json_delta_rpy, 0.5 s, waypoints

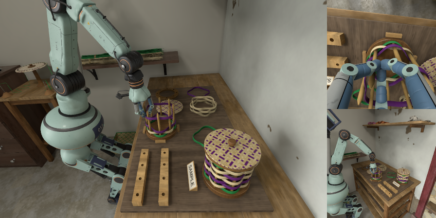R 360 -136 151, 6 1 -100, 41 91 3, 0, tips 0 -8 145, 6 2 145, -9 5 146. Base. Camera 509 -745 591, -8 82 -56, 100 3 -9

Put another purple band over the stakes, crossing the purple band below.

{"arm": {"position": {"x": 0.1, "y": -1.0, "z": -53.5}, "rotation": {"roll": 0.0, "pitch": -0.1, "yaw": 0.0}, "thumb": {"thumb_x": 0.0, "thumb_y": 9.3, "thumb_z": -5.0}, "index": {"index_x": -12.9, "index_y": -5.6, "index_z": -8.0}, "middle": {"middle_x": 14.9, "middle_y": -8.0, "middle_z": -9.0}}}
